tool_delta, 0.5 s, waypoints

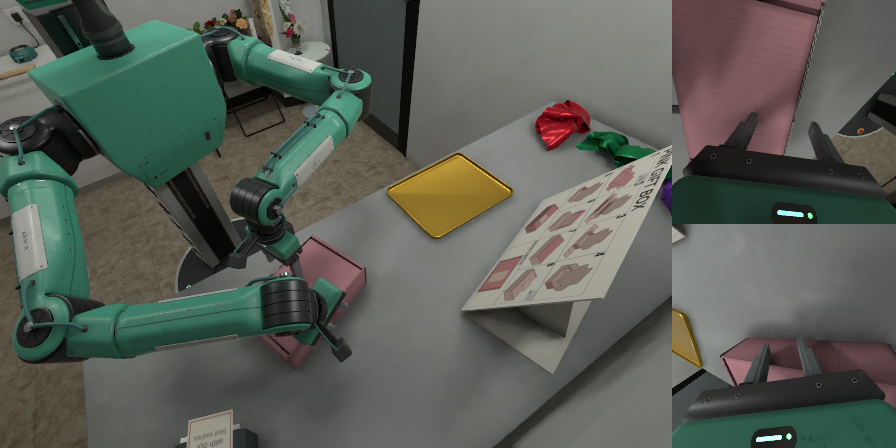R -61 637 281, 27 91 32, -57 41 -71, 40. L -175 611 391, 1 100 -1, -78 1 63, 75. Base. Camera 695, -7 77 63, 100 9 0

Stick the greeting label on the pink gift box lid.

R489495432506509516500 L496485449499500490494 B500500500
